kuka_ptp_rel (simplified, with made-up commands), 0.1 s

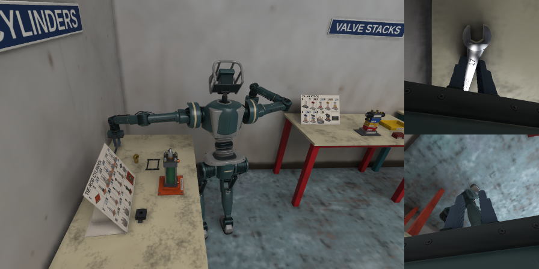R joints 132 85 -114 122 -78 103 68, 333 -378 215, 1 -1 -100, -51 -86 0, 25. L joints 115 92 -137 50 104 -73 127, 257 750 22, 0 0 -100, -17 -99 0, 19. Torso joints 351. Base. Camera -1337 557 967, 84 -25 -48, -26 -96 5

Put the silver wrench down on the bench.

L: PTP_REL {A1 -0.60, A2 -0.36, A3 -0.59, A4 -0.25, A5 1.05, A6 0.69, A7 -0.24}
L: GRIP(0.0)
